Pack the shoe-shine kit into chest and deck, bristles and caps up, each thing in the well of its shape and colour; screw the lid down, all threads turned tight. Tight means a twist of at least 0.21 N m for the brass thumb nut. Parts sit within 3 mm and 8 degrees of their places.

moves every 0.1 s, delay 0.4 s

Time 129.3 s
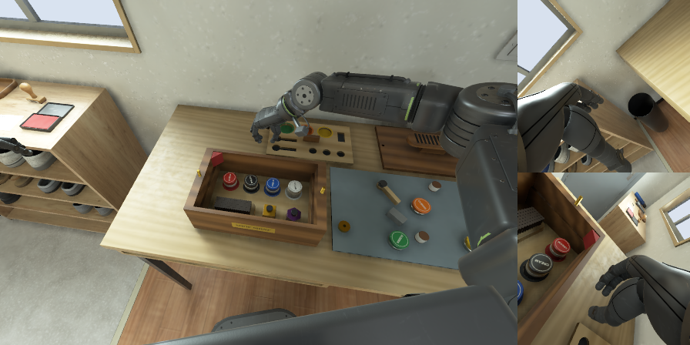C554 R511620363503599510404500526023t513521605i520557605m506557605r492534556l483533550e588556308 L368600321500600500488500401081t513510603i518411604m503410605r489410602l476412586e373547225 E491554

R526510516499526501500e501498500
R526510517499526501500
R526511517499526501500
R526511517499527501500
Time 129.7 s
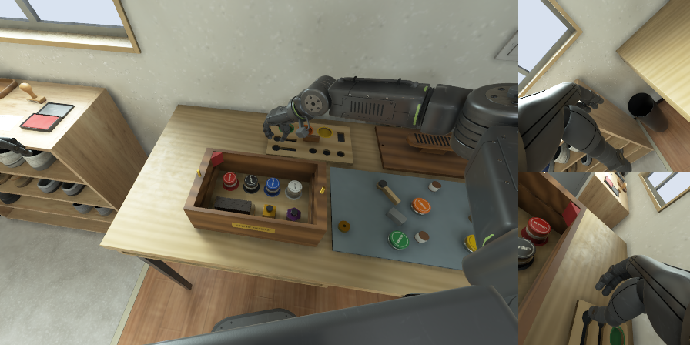C554 R517623367504600508413500549023t513521605i520557605m506557605r492534556l483533550e590556307 L368600321500600500488500401081t513510603i518411604m503410605r489410602l476412586e373547225 E491554

R526511516499527502500
R526510517499527502500
R526510517499527502500
R527511517500527501500
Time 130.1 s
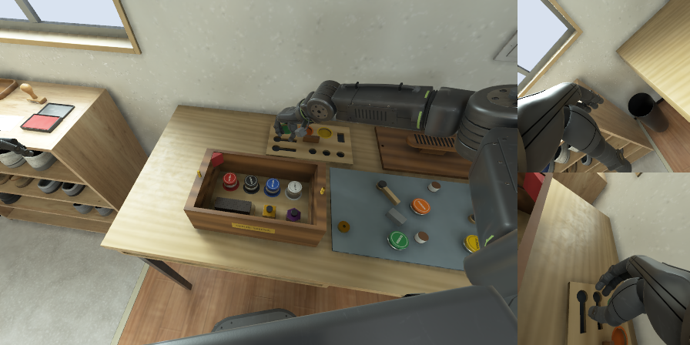C554 R526627373505600504433500574023t513521605i520557605m506557605r492534556l483533550e591557306 L368600321500600500488500401081t513510603i518411604m503410605r489410602l476412586e373547225 E491554

R526511517500526502500
R526511516500526502500
R526511516500526502500e493507502
R526511516500526501500
